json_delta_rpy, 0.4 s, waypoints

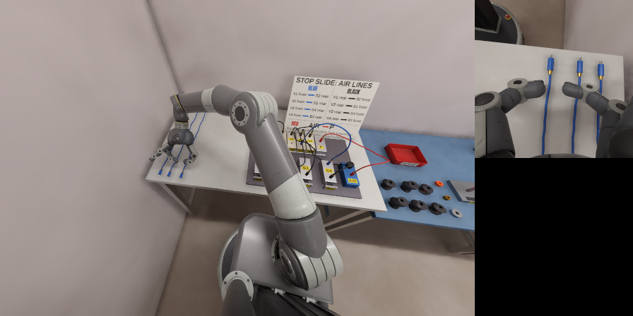R 343 532 879, -59 3 -81, -9 99 10, 23, tips 0 -25 157, 30 125 157, 0 22 160, -30 125 157. Base. Head 13 57. Camera 8 172 1545, 53 12 -84, 22 -98 0

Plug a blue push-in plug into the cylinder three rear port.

{"arm": {"position": {"x": -31.9, "y": -3.2, "z": -37.3}, "rotation": {"roll": -1.0, "pitch": -0.1, "yaw": 5.3}, "grip": 0.16, "thumb": {"thumb_x": 0.0, "thumb_y": -0.4, "thumb_z": 0.3}, "index": {"index_x": 0.0, "index_y": -0.2, "index_z": 0.2}, "middle": {"middle_x": 0.0, "middle_y": -0.1, "middle_z": 0.1}, "ring": {"ring_x": 0.0, "ring_y": -0.2, "ring_z": 0.1}}}
